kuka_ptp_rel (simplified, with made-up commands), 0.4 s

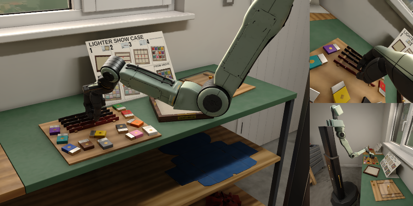R joints 13 17 89 -25 -73 39, 659 -211 57, 4 -6 -100, 62 -78 7, 10, tips 19 42 149, 31 71 150, 8 71 150, -14 48 80. Torso joints 684. Base. Camera 339 965 629, 7 -91 -40, -100 -8 1

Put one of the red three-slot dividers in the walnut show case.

PTP_REL {A1 0.05, A2 -0.44, A3 -2.24, A4 -0.33, A5 2.85, A6 1.44}
GRIP(10.1)
